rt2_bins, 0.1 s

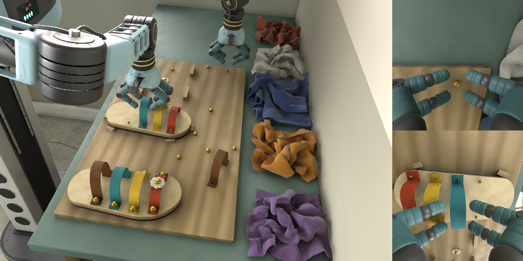R 359 -3 65, 0 1 -100, -100 1 0, 30, tips 19 -23 109, 19 23 109, -19 23 109, -19 -23 109. L 562 309 33, 0 0 -100, 100 0 0, 20, tips 18 18 109, 19 -18 109, -19 -18 109, -19 18 109. Base. Camera 569 -697 663, -7 72 -69, 99 14 4

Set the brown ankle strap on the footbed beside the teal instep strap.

0 135 123 134 128 128 124 185 128 128 128 128 128 128 128 128 128 128 128 128 128 128 128 128 128 128 207 128 128 128 128 128 128 128 128 128 128 128 128 128 128 128
